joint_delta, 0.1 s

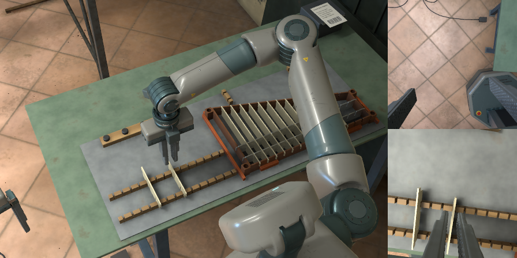R joints 109 31 -108 113 -77 77 89, 541 -120 91, -1 0 -100, -21 -98 1, 16. L joints 129 61 -110 112 -67 97 -130, 505 365 238, 0 0 -100, 0 -100 0, 128. Torso joints 630. Base. Camera -139 324 1257, 49 -38 -79, -61 -79 0

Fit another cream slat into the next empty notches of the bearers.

R484419504446502483526500 L500501500501500499500500 B500500500
